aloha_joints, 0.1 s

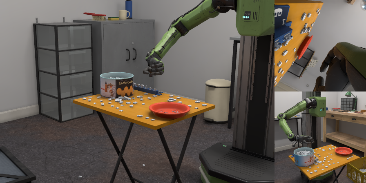R joints -34 62 93 45 -38, 424 -369 114, 99 6 -11, -6 100 0, 4, tips 17 33 106, 18 61 108, 6 43 74, -10 41 66. Torso joints 541. Base. Camera 1749 699 444, -74 -63 -24, -65 76 1
[-0.585, 1.079, 1.616, 0.778, -0.671, 0.05, 0.017, 0.033, 0.106, 0.018, 0.061, 0.108, 0.006, 0.043, 0.074, -0.010, 0.041, 0.066, 0.541, 0.000, 0.000, 0.000]

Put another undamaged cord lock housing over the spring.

[-0.587, 1.080, 1.621, 0.773, -0.671, 0.04, 0.017, 0.033, 0.106, 0.018, 0.061, 0.108, 0.006, 0.043, 0.074, -0.010, 0.041, 0.066, 0.541, 0.000, 0.000, 0.108]
